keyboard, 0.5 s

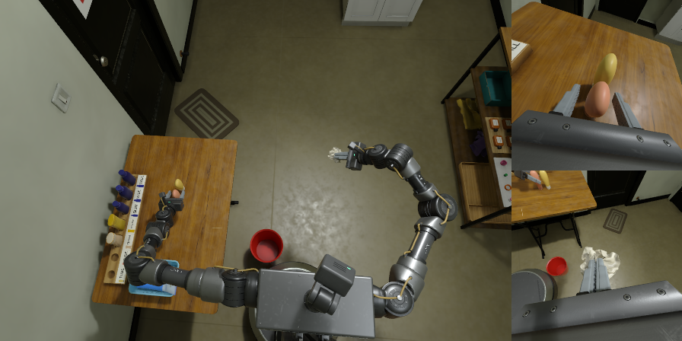R 286 1327 589, -62 71 34, 25 -24 94, 2. L -492 1582 513, 1 61 79, 100 0 -1, 60. Base. Camera 2344, -5 93 37, 100 5 0

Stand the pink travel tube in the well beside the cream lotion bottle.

R> x1 L> x35
